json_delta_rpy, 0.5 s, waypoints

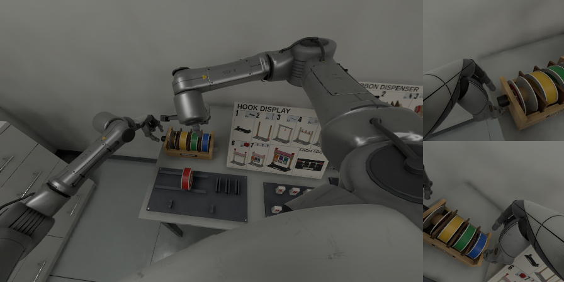R 543 -156 186, -4 -6 -100, 87 -49 -1, 31, tips 13 18 134, 17 83 136, 7 47 80, -11 43 71. L 664 6 84, -21 -37 -91, -87 49 0, 23, tips 14 -23 134, 17 -78 136, 6 -47 80, -11 -44 71. Base. Head -23 54. Camera 124 -28 712, 53 -22 -82, -39 -92 0

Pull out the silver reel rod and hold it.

{"right": {"position": {"x": 0.0, "y": -0.1, "z": 0.0}, "rotation": {"roll": -0.1, "pitch": 0.1, "yaw": 0.0}, "grip": 0.31, "thumb": {"thumb_x": -0.2, "thumb_y": -0.1, "thumb_z": 0.0}, "index": {"index_x": 0.0, "index_y": 0.7, "index_z": 0.1}, "middle": {"middle_x": 0.0, "middle_y": 0.0, "middle_z": -0.4}, "ring": {"ring_x": 0.0, "ring_y": 0.0, "ring_z": -0.6}}, "left": {"position": {"x": -6.0, "y": -11.9, "z": -28.4}, "rotation": {"roll": 0.0, "pitch": -0.2, "yaw": 0.1}, "grip": 0.11, "thumb": {"thumb_x": 1.6, "thumb_y": -8.7, "thumb_z": 0.0}, "index": {"index_x": -0.2, "index_y": 7.9, "index_z": 0.1}, "middle": {"middle_x": -0.1, "middle_y": 0.0, "middle_z": 0.4}, "ring": {"ring_x": 0.0, "ring_y": -0.3, "ring_z": -0.1}}}
